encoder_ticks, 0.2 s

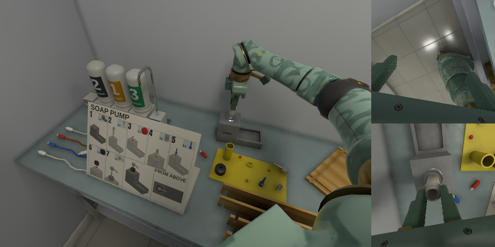R joints 60 57 -55 71 -145 111 100, 496 -474 193, 0 -1 -100, -80 61 0, 23. L joints 94 62 -79 90 137 -128 75, 471 392 360, 0 0 -100, 0 -100 0, 110. Torso joints 456. Base. Camera 103 -39 655, 61 -34 -72, -49 -87 0
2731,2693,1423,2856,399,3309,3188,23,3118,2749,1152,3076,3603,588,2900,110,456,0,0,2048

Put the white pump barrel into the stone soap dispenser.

2724,2691,1425,2856,400,3301,3193,17,3118,2749,1152,3076,3603,588,2900,110,456,0,0,2048
